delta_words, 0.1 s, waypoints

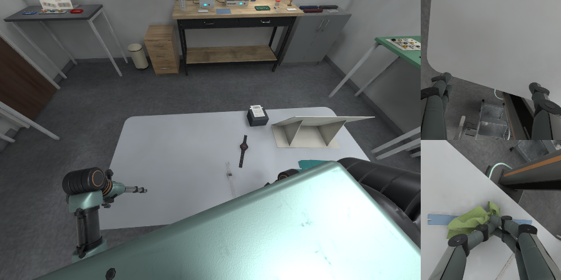R 270 794 124, -25 94 -23, -68 -34 -65, 0, tips 0 -1 144, 12 6 145, -12 8 148. L -362 640 119, 0 100 0, 94 0 34, 126, tips 0 75 145, 12 -74 147, -12 -74 147. Base. Head -20 57. Camera 824, 0 84 54, 100 0 0

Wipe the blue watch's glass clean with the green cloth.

R right 9 down 2 away 6 tipaway 0 open 1t500530477i500478488m500470482 L right 1 B499501500 E498500
